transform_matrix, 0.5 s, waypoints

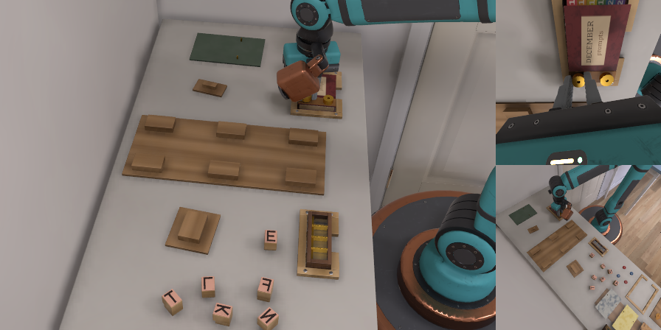R 349 -326 40, 0 1 -100, -98 19 0, 21. Camera 795 606 906, -22 -64 -73, -95 30 2
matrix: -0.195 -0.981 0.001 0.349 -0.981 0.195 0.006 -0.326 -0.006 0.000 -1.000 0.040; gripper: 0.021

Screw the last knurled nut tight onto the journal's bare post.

matrix: -0.989 -0.147 0.005 0.347 -0.147 0.989 0.003 -0.324 -0.006 0.002 -1.000 0.039; gripper: 0.000
